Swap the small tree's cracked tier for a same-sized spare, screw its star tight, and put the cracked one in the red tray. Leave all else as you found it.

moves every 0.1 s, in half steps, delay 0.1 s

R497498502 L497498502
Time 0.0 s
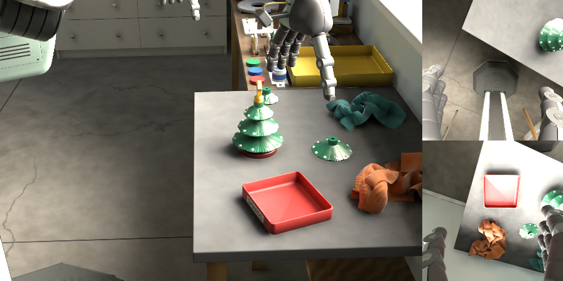C530 R538604480499600500456500590126t500425645i523574647m500574647r477574647e476513439 L480605593500600500545500411126t500576645i523426647m500426647r477426647e418516634

Li500498499r500498499
Li500490495r500490495
L497500499i500486493r500486493
Li500480489r500480489
Li500485491r500485491
Li500487491r500487491
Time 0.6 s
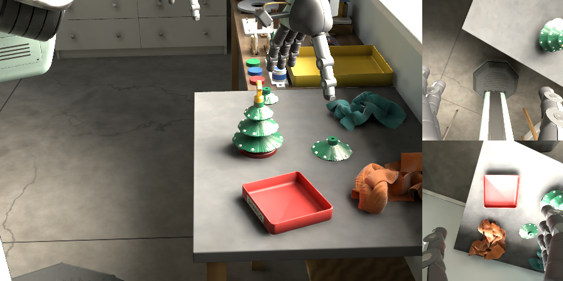C530 R538604480499600500456500590126t500425645i523574647m500574647r477574647e476513439 L480606593500600500545500411126t500576645i523405635m500426647r477405635e419516634

Li500491493r500491493
hold
hold
B500500496
B500500487
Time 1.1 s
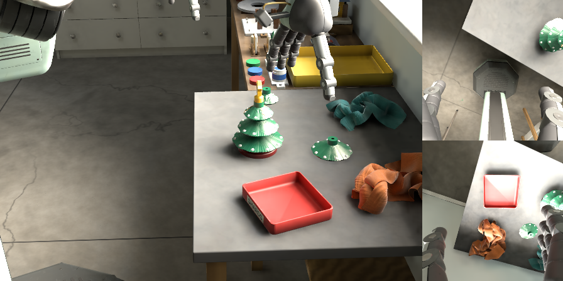C530 R538604479499600500456500590126t500425645i523574647m500574647r477574647e476513439 L480606593500600500544500410126t500576645i523398630m500426647r477398630e419516633

R497498499 B500500474
B500500461
B500500450
B500500441
B500500433
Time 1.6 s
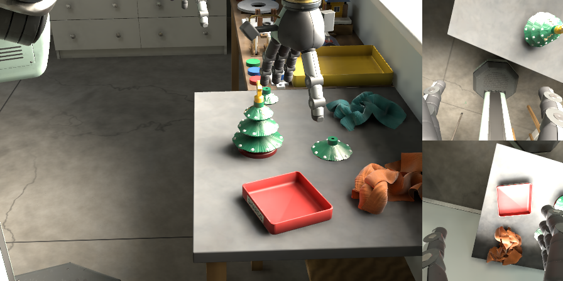C530 R529604455499600500471500596126t500425645i523574647m500574647r477574647e462513425 L490606576500600500530500405126t500576645i523398630m500426647r477398630e436516626

B500500429
L497498502 B500500426
B500500424
B500500427
B500500430
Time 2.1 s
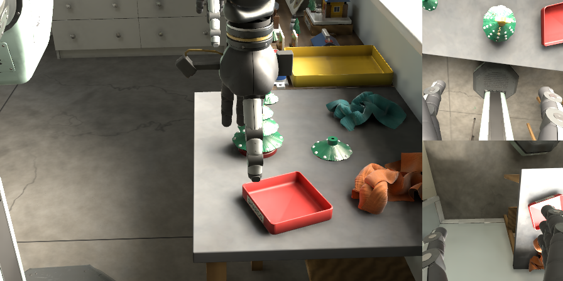C530 R504604417499600500499500600126t500425645i523574647m500574647r477574647e431514406 L500606544500600500502500400126t500576645i523398630m500426647r477398630e462516607

B500500437
B500500445
B500500455
B500500467
B500500480
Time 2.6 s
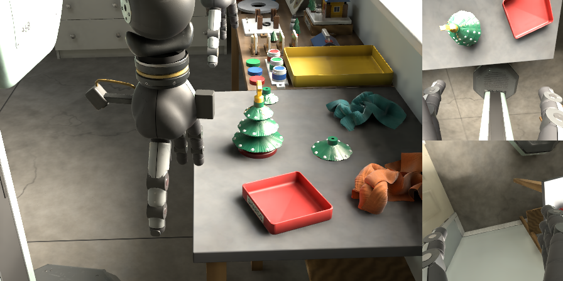C530 R480604394500600501518500598126t500425645i523574647m500574647r477574647e408514398 L501606520500600501482501402126t500576645i523398630m500426647r477398630e476516589

B500500493
hold
hold
hold
hold
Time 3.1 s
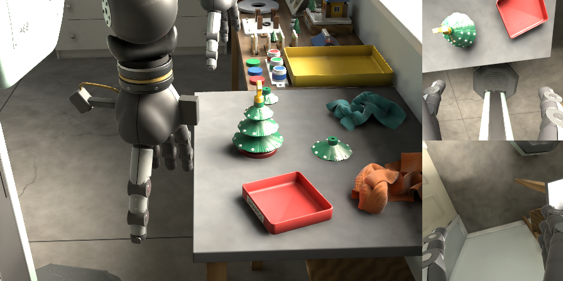C530 R480604394499600500519500598126t500425645i523574647m500574647r477574647e406513398 L501606520500600500482500402126t500576645i523398630m500426647r477398630e477516588

L513508523500468500500t500498500m500502500e494496510
L531518547500436500500t500495500m500506500e499504528
L543524565497414499500t500492500m500509500e510524543
L551528575499400498500t500490500m500510500e516536549
L552530576500396500500t500490500m500510500e514540545
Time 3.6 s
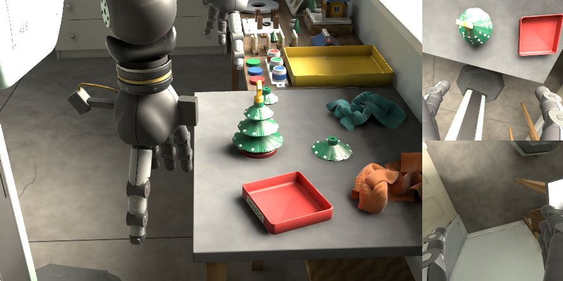C530 R480604394499600500519500598126t500425645i523574647m500574647r477574647e406513398 L512612534500600500549500413111t500566645i523398630m500437647r477398630e478520597

L550532573500394500500t500491500m500510500e514540541
L546542566500394500500t500493500m500504500e516544537
L540550560500396500500t500494500m500504500e517548530
L527560540500406500500t500498501i500500499m500512501r500500499e518550520
L514560522500422500500t500504499i500499499m500501500r500499499e518544511
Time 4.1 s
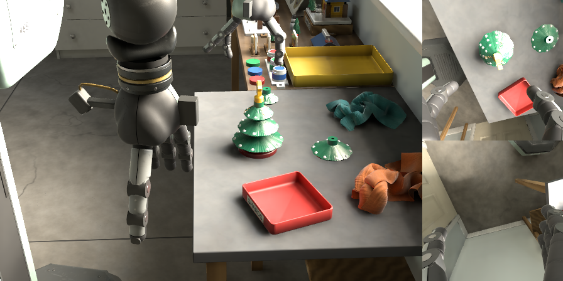C530 R480604394499600500519500598126t500425645i523574647m500574647r477574647e406514398 L522625548500600500599500488091t500558646i523400631m500449647r477400631e481532607

L504536507500456500500t500501499m500499499e513526499
Lt500498499m500498499
L496498500501498497500t500488501i500499499m500517500r500499499
Lt500497500i500497497m500499500r500497497
L498498501500500500500
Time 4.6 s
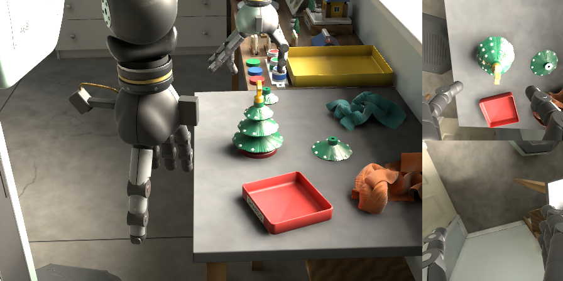C530 R480604394499600500519500598126t500425645i523574647m500574647r477574647e406513398 L522628548500600500600500501081t500553646i523400632m500455647r477400632e483535607

hold
R499498503
hold
Lm500499500
L495496503
hold
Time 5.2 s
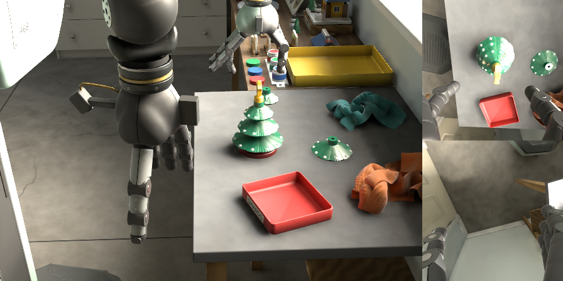C530 R480604394499600500519500598126t500425645i523574647m500574647r477574647e406513398 L522628548500600500600500500092t500556645i523400631m500446647r477400632e483535607

hold
hold
L502514503t500496500i500497498m500503500r500497498
L507526505t500495500m500505500
L508530507
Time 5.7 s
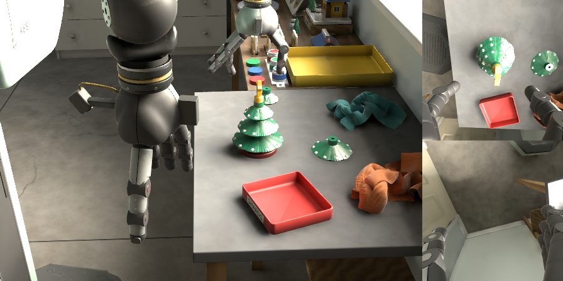C530 R480604394499600500519500598126t500425645i523574647m500574647r477574647e406513398 L523632549500600500600500501086t500553645i523398630m500449647r477398630e483536607

L507526505m500505500
L504522503500498500500m500505500
L501518502t500498500m500505500
L499514503t500497500m500505500
L497510502t500496500m500505500
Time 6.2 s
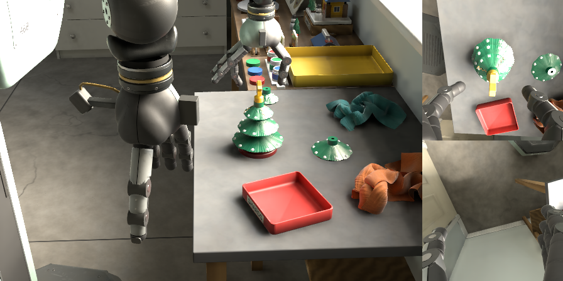C530 R480604394499600500519500598126t500425645i523574647m500574647r477574647e406513398 L524637549500600500600500501076t500550645i523398629m500456647r477398629e485540607

Lt500496500m500505500
L498500501t500496500m500505500
Lm500505500
Lt500497500m500505500
Lt500497500m500505500
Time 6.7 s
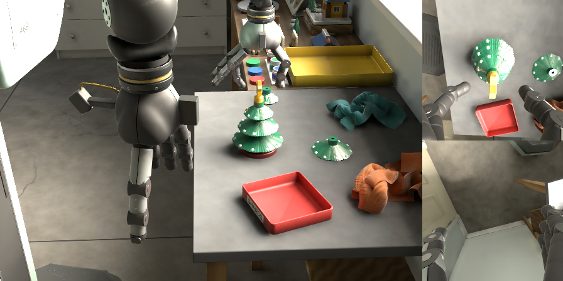C530 R480604394499600500519500598126t500425645i523574647m500574647r477574647e406513398 L524638549500600500600500501065t500546645i523398629m500463647r477398629e485540607

Lt500496500m500505500
Lt500496500m500505500
Lt500496500m500505500
Lt500495500m500505500
Lt500495500m500505500
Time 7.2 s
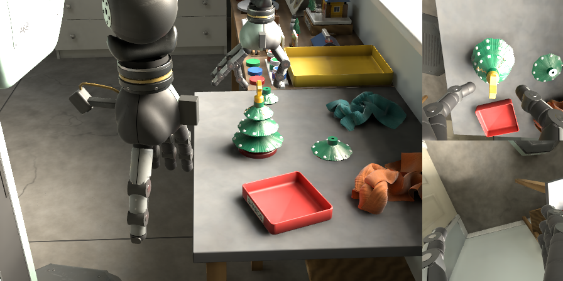C530 R480604394499600500519500598126t500425645i523574647m500574647r477574647e406513398 L524638549500600500600500501054t500541645i523398629m500470647r477398629e485540606

Lt500495500m500505500
Lt500495500m500505500
Lt500495500m500505500
Lt500495500m500505500
Lt500494500m500505500
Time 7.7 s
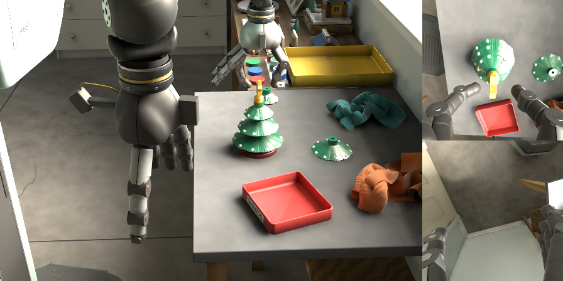C530 R480604394499600500519500598126t500425645i523574647m500574647r477574647e406513398 L524638549500600500600500501040t500534645i523398629m500477647r477398629e485540606

Lt500494500m500505500
Lt500494500m500505500
Lt500494500m500505500
Lt500494500m500505500
Lt500494500m500505500
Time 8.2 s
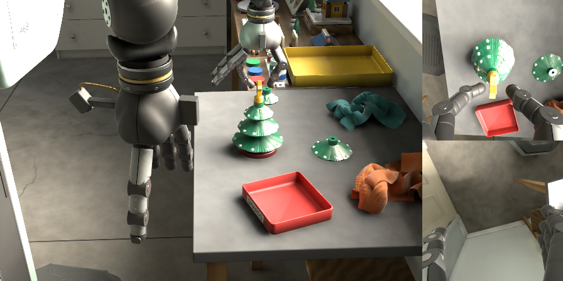C530 R480604394499600500519500598126t500425645i523574647m500574647r477574647e406513398 L524638549500600500600500501024t500526645i523398629m500484647r477398629e485540606

Lt500494500m500505500
Lt500494500m500506500
L497500504t500494500m500506500
L499502503t500494500m500501500
L499508503t500494499m500500499
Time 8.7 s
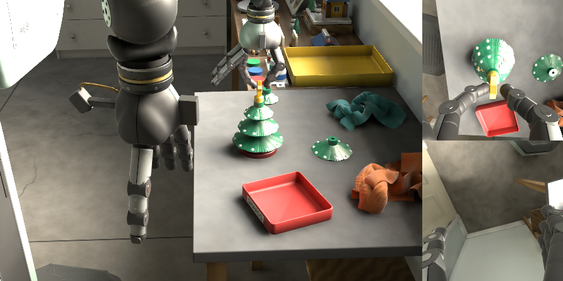C530 R480604394499600500519500598126t500425645i523574647m500574647r477574647e406513398 L524638549500600500600500501011t500518645i523398629m500489648r477398629e485540607

L498512501t500494499
L498508501t500494500
Lt500498500
Lt500491496i500502502m500517493r500502502
Lt500481489i500506505m500532481r500506505
Lt500473483m500541470
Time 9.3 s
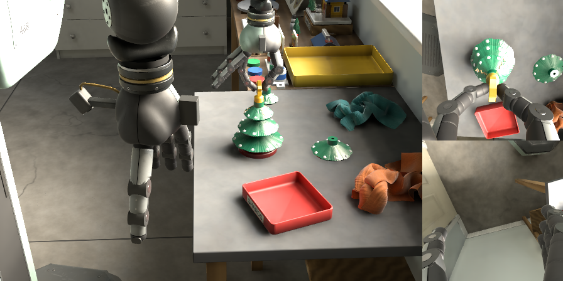C530 R480604394499600500519500598126t500425645i523574647m500574647r477574647e406513398 L524640549500600500600500501004t500512645i523399631m500491646r477399631e486541606

L498504501499498498500i500506505m500539472r500506505
L498510501499496498500i500506505m500540472r500506505
L498514501t500474485i500507505r500507505
L498516501501492502500i500507505r500507505
L499516503499460503500i500506504m500539473r500506504
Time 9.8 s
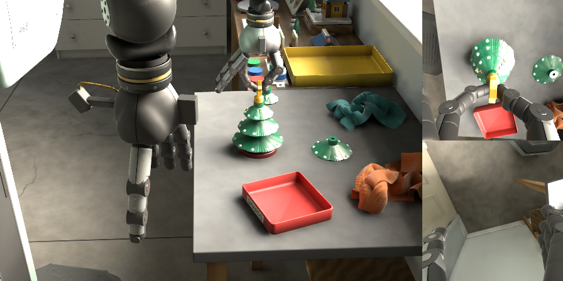C530 R480604394500600500519500598126t500425645i523574647m500574647r477574647e406513398 L524640549500600500600500505003t500511643i523409639m500491645r477409639e486542606

L499516503498428501500i500506504r500506504
L497516502500414500500
L497516502501410502500
L499518503501408502500
L499518503501408502500
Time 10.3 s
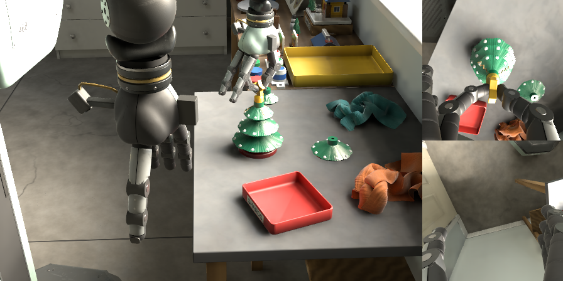C530 R480604394499600500519500598126t500425645i523574647m500574647r477574647e407513398 L524640549500600500575500566003t500511643i523415642m500491645r477415642e487547608

L497516502500408500500
L497516504498408501500
L499516503499410503500
L499518503501410502500
L498518501501410502500
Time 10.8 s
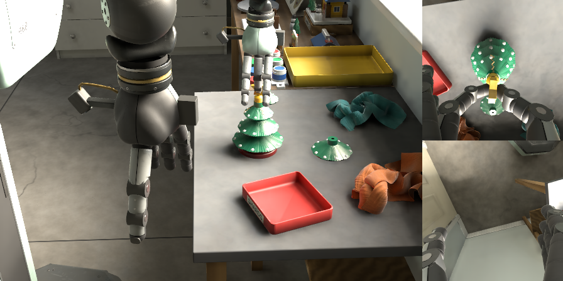C530 R480604394499600500519500598126t500425645i523574647m500574647r477574647e407513398 L524640549500600500493500600003t500511643i523415643m500491645r477415643e487552609

L497516502501408502500
L497516504501408502500
L497518504498408501500
L497518504498408501500
L497516504501408502500
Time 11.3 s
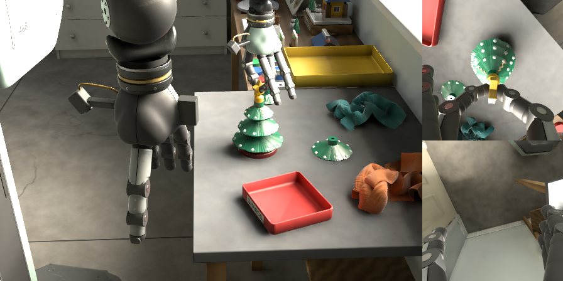C530 R480604394499600500519500598126t500425645i523574647m500574647r477574647e407513398 L524640549501600499426501567003t500511643i523415643m500491645r477415643e488556611

L497516504501410502500
L497518502499410503500
L497518504499412503500
L497518504501438502500
hold
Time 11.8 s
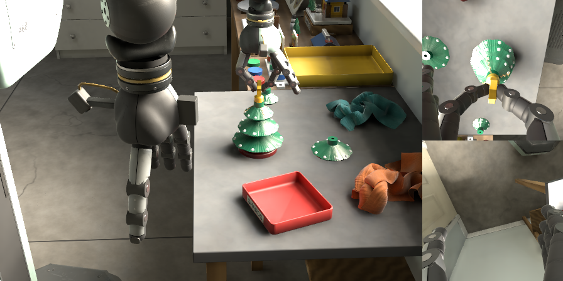C530 R480604394499600500519500598126t500425645i523574647m500574647r477574647e407513398 L524640549501600500401501490003t500511643i523415643m500491645r477415643e488558611

L497518502501494502500
hold
L497516504t500478488m500535478r500499499e501498497
L497510504t500490496m500516493r500499500e501496497
L497502504t500501500m500501500r500499500e502494495
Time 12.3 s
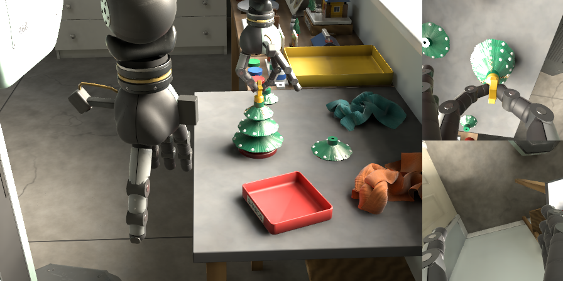C530 R480604394499600500519500598126t500425645i523574647m500574647r477574647e407514398 L524640549501600500401501487003t500512643i523415643m500491645r477415642e488556610

L497500504499512503500m500499500r500501500e499480494
L497498502501530502500e498470492
L497486502500564500500t500500499r500499499e492438486
L497472502499594498500t500501500m500499500e484408479
L497468504499610498500t500505500i500496497m500495500r500495497e482420480
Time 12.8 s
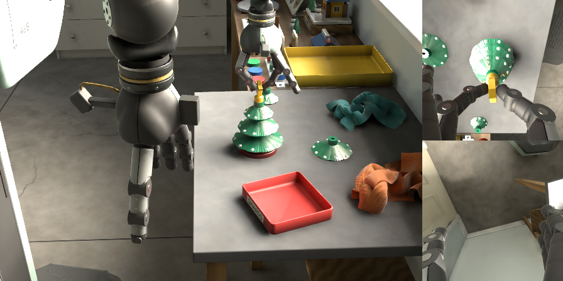C530 R480604394499600500519500598126t500425645i523574647m500574647r477574647e406513398 L524638549499600500402499521009t500515644i523415643m500488646r477419645e486543608

L497476504500616500500t500507500i500491494m500493500r500489493e488452484
L499486503498618501500i500490493m500494500r500483488e495480491
L498494501498618501500t500503501i500489492m500497500r500486490
L499500503500616500500i500491492
L498500501499616498500i500493494
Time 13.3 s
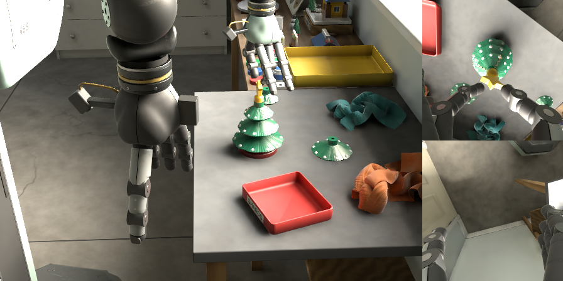C530 R480604394499600500519500598126t500425645i523574647m500574647r477574647e406513398 L524634549499600500473500596023t500521644i523404634m500480646r477408638e483535605

L498500501499616498500r500494496
L497500502500618500500i500497498r500489490e501496493
L497498502500616500500r500491492
L498498501499614498500e503504498
L498498501499618498500
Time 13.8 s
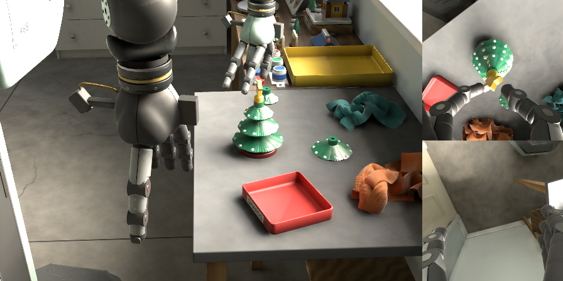C530 R480604394499600500519500598126t500425645i523574647m500574647r477574647e406513398 L524634549499600500573500569023t500521645i523397629m500481646r477399630e483533605

L499500503500616500500e503506498
L499500503500618500500
L498500501498616501500e502500495
L498498501497618499500e502504499
L497498502499616498500
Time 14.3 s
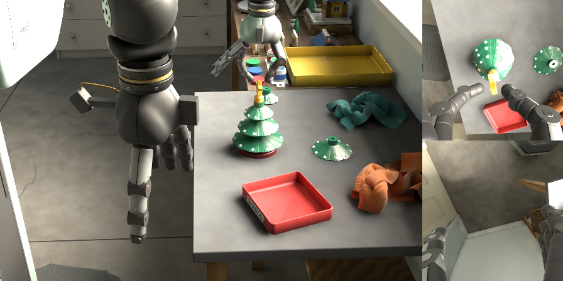C530 R480604394499600500519500598126t500425645i523574647m500574647r477574647e406513398 L524634549499600500595501468023t500521645i523397629m500481646r477398629e483533605

L497500502499616498500e503504496
L498498501499614498500e505508497
L499500503500616500500
L499498503500616500500e503502496
L498498501499616498500
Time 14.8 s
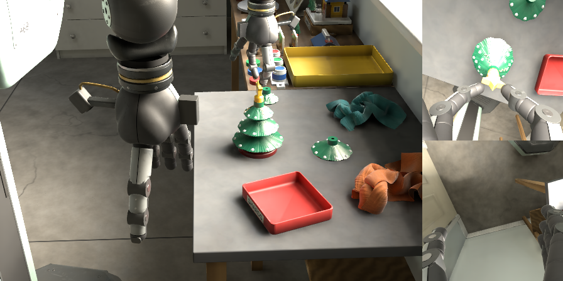C530 R480604394499600500519500598126t500425645i523574647m500574647r477574647e406513398 L524634549499600500503500400023t500521645i523397629m500481646r477398629e483533604

L497500502499616498500e502504499
L498504501500618500500
L497514502500614500500
L498516501498584501500
L498516501498544501500
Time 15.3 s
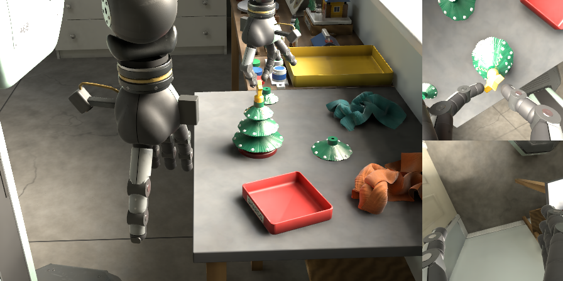C530 R480604394499600500519500598126t500425645i523574647m500574647r477574647e406514398 L524636549499600500421500438023t500521645i523397629m500481646r477398629e483532603

L499512503499518498500
hold
L497500502500500500500
L498498501
hold
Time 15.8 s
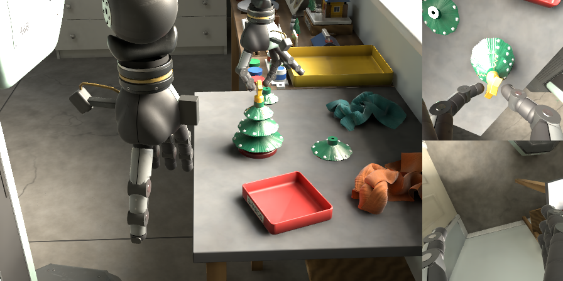C530 R480604394499600500519500598126t500425645i523574647m500574647r477574647e406514398 L524638549499600500414499449023t500521645i523397629m500481646r477398629e483532603

hold
hold
Lt500497500m500502500
L498496501499500498500t500495500m500504500
Lt500495500
Lt500495500m500504500
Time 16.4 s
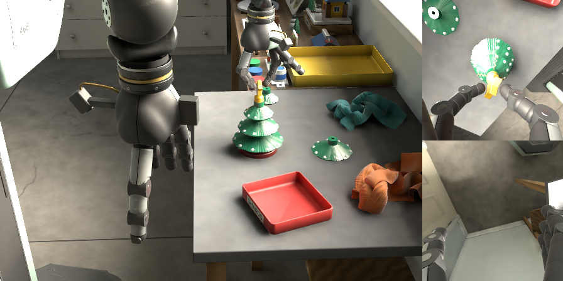C530 R480604394499600500519500598126t500425645i523574647m500574647r477574647e406514398 L524638549500600500414500449015t500517645i523397629m500484646r477398629e483532603

Lt500495500m500504500
Lt500495500m500504500
Lt500500499m500504500
L499500503500496500500t500499499m500500501
L499502503500476500500t500488495i500502501m500516493r500502502
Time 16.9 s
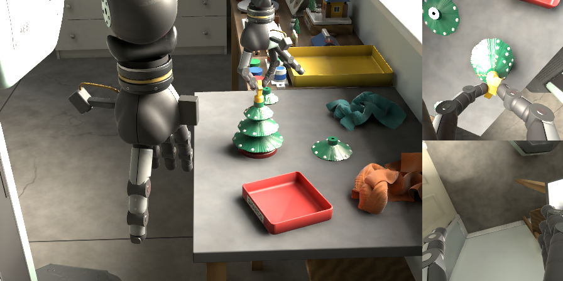C530 R480604394499600500519500598126t500425645i523574647m500574647r477574647e406514398 L524638549500600500416500446010t500515645i523398629m500487647r477398629e483532603

L498504501500452500500t500479490i500505504m500528484r500505504
L499504503500420500500t500478490i500506505m500529483r500506505
L499506503500398500500t500483492i500506505m500524487r500506505
L499506503500386500500t500480490i500506505m500528484r500506505
L499508503500384500500t500478488i500507505m500531481r500507505
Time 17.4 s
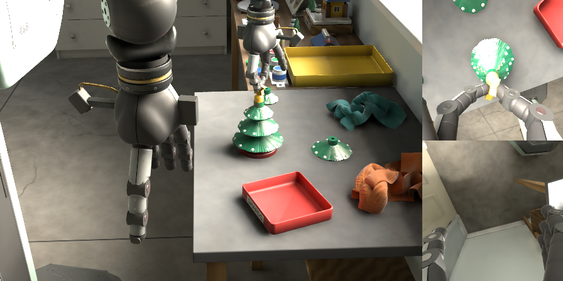C530 R480604394499600500519500598126t500425645i523574647m500574647r477574647e406514398 L524639549500600500475500403005t500512644i523405636m500489645r477405635e485538606

L499508503500386500500t500475487i500507504m500535478r500507504
L497508504498384501500t500473485i500507504m500538474r500507504e506522503
L498508505498384501500t500474485i500507504r500507504
L498508505499384503500i500507504r500507504
L497506504501386502500i500507504r500507504e504506495
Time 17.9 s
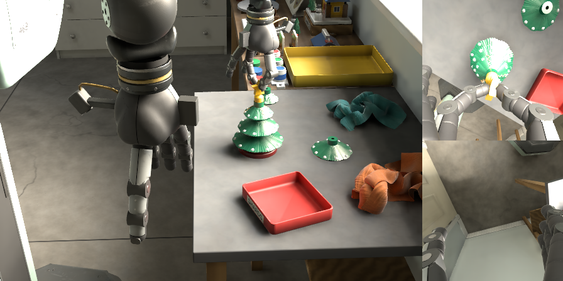C530 R480604394499600500519500598126t500425645i523574647m500574647r477574647e406514398 L525639549500600499580499440004t500511643i523417643m500489645r477417642e486544608

L497506504501384502500r500506503
L497508504501386502500e503504496
L497506504498384501500e502500495
L497506504500386500500
L497508504501384502500e503502496
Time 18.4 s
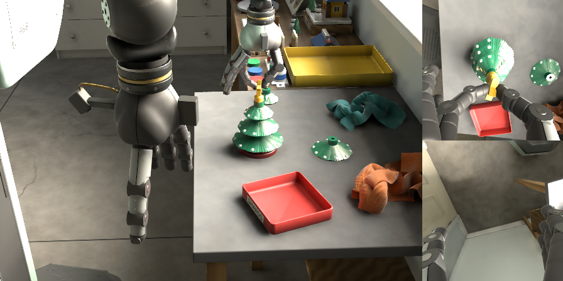C530 R480604394499600500519500598126t500425645i523574647m500574647r477574647e406513398 L525639549501600500595500531004t500511643i523420645m500489645r477421644e486544608

L497506504499384503500e502500495
L497506504500384500500e502504499
L497506504500384500500e503504496
L497506502501384502500
L497506502499386503500e503504494
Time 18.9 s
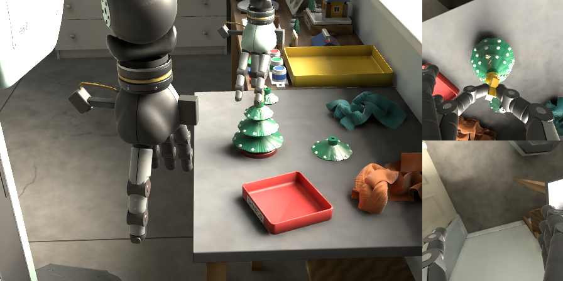C530 R480604394499600500519500598126t500425645i523574647m500574647r477574647e406514398 L524639549500600500506500600004t500511643i523421645m500489645r477421644e486544608

L499506503498384501500e501498497
L498506501500384500500
L498506501500384500500e503504496
L499506503500386500500e502500495
L499506503501386502500
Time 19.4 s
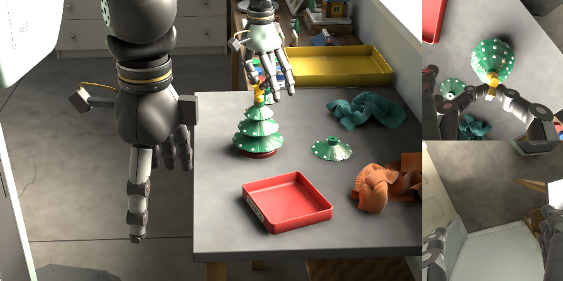C530 R480604394499600500519500598126t500425645i523574647m500574647r477574647e406514398 L524639549501600500415500553004t500511643i523421645m500489645r477421644e486543608

L499506503499384503500e504508495
L499506503498392501500e501498497
L499508503500434500500
L499508503500476500500
hold
